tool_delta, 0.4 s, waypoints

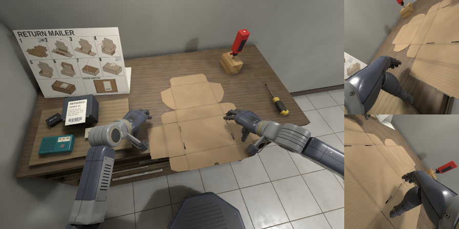R 282 603 281, 1 99 15, -51 -12 85, 96, tips 15 -12 123, 21 106 124, 4 106 126, -13 107 122, -28 104 102. L -116 612 282, 1 99 11, -44 10 -89, 96, tips 15 12 123, 21 -106 124, 4 -106 126, -13 -107 122, -28 -104 102. Base. Camera 1473, 2 87 50, 100 -2 0

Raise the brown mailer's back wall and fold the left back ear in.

R589507493481494472500t500500500i500500500m500500500r500500500l500500500 L456474500515497552500t500500500i500500500m500500500 B500500500
